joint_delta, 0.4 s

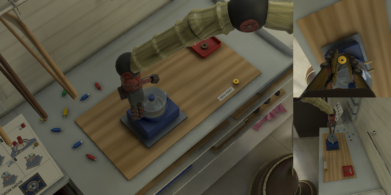R joints -36 48 24 59 0 48 -26, 628 431 145, 0 0 -100, 88 -48 0, 20. Torso joints 327. Camera -20 1000 1563, 39 -38 -84, -76 -64 -7

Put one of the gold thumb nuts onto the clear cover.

R500482500511500507500494
